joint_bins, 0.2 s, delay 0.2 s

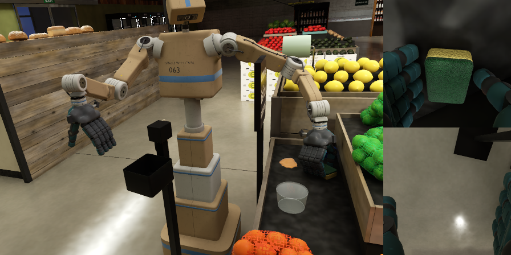R joints 56 16 60 18 -114 -81, 662 -241 238, 0 0 -100, 0 100 0, 156, tips 0 -96 181, 43 93 184, 14 93 184, -14 93 184, -43 93 184. L joints -17 66 78 -113 56 123, 307 718 32, 18 12 -98, -75 66 -6, 81, tips 0 55 180, 43 -52 184, 14 -52 184, -14 -52 184, -43 -52 184. Torso joints 688. Camera 1535 582 706, -87 -34 -36, -33 94 -8

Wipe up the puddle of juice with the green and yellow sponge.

128 128 128 128 128 128 255 128 128 128 128 128 128 128 128 128 128 128 128 128 128 128 128 128 128 128 128 128 92 128 124 128 128 132 128 128 132 128 128 132 128 128 132 128 128
